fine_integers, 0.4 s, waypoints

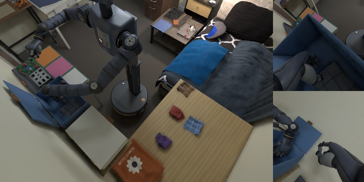R 528 -278 513, 55 29 -79, 70 37 62, 0, tips 32 78 95, 29 109 121, 5 40 64, -10 37 59, -22 37 54. L 593 -16 302, 3 41 -91, 4 91 41, 29, tips 15 -25 124, 21 -68 125, 4 -68 125, -13 -69 121, -27 -71 110. Base. Camera 501 691 1310, -30 -32 -90, -68 73 -3
52818,-27839,51340,13866,23007,7931,0,3235,7763,9476,2925,10949,12143,529,3986,6390,-957,3726,5881,-2191,3735,5421,59280,-1569,30205,640,30544,6495,2852,1514,-2491,12423,2077,-6848,12540,416,-6839,12520,-1280,-6915,12145,-2717,-7060,10960,0,0,0

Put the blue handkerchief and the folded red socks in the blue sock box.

52806,-27762,51364,13865,23005,7922,0,3227,7759,9473,2920,10952,12143,531,3988,6381,-964,3730,5875,-2178,3737,5410,58974,315,38824,-2383,31271,2577,2991,1496,-2449,12384,2075,-6861,12543,416,-6938,12520,-1280,-7015,12145,-2714,-7078,10960,15,0,-1
